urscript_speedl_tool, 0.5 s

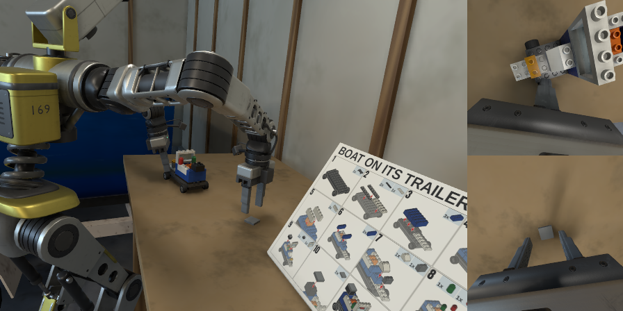R 83 369 824, 0 100 1, 62 0 79, 54. L -200 375 1094, 25 97 3, 9 1 -100, 0. Base. Camera 419, 2 27 96, 100 -9 0

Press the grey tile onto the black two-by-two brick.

speedl(in_tool([-0.002, 0.002, 0.023, 0.01, -0.01, -0.02]), a=5) # right
rq_move(129) # right
speedl(in_tool([0.000, 0.000, 0.000, 0.00, 0.00, 0.00]), a=5) # left
rq_move(255) # left
set_base([0.000, 0.000, 0.000])
